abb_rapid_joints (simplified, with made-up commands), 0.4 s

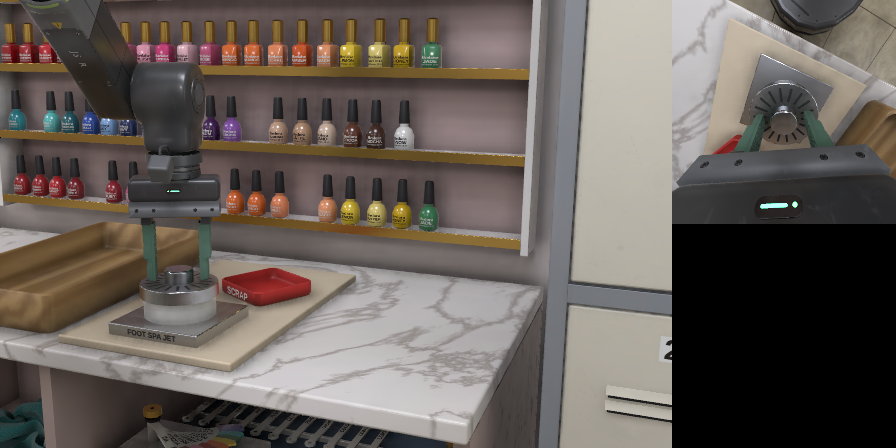R joints -24 37 91 0 51 165, 517 134 87, 0 0 -100, -64 77 0, 54. Torso joints 423. Base. Camera -202 -587 367, 81 54 -22, 55 -83 0
MoveAbsJ [-24.1,37.4,91.4,0.2,51.3,164.5], v10, fine, tool0;
g_MoveTo 54.2;
Set_torso [422.8];
Set_base [0.0,0.0,0.0];

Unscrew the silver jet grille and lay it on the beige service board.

MoveAbsJ [-24.2,37.4,91.3,0.1,51.5,159.0], v10, fine, tool0;
g_MoveTo 25.5;
Set_base [-0.1,0.0,0.0];
